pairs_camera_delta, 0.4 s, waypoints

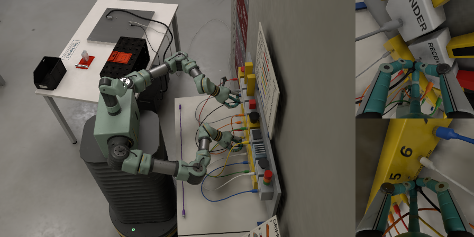R 348 150 1981, 83 35 43, -55 51 66, 7, tips 0 -7 143, 13 5 145, -12 3 145. L 327 -94 1964, 81 32 50, 59 -54 -60, 8, tips 0 9 142, 13 -6 144, -12 -5 144. Base. Camera 2553, -11 -61 -78

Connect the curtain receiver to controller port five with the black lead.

R: position x=+7 y=-1 z=-1 rotation rx=+0.0 ry=+0.1 rz=+0.0 grip=-7 thumb thumb_x=+0 thumb_y=+10 thumb_z=-6 index index_x=-21 index_y=-10 index_z=-13 middle middle_x=+21 middle_y=-8 middle_z=-13 | L: position x=+7 y=-1 z=-1 rotation rx=+0.0 ry=+0.1 rz=+0.0 grip=-8 thumb thumb_x=+0 thumb_y=-4 thumb_z=-2 index index_x=-21 index_y=+7 index_z=-13 middle middle_x=+21 middle_y=+4 middle_z=-12 | base forward=+0 left=+0 turn_left=+0.0
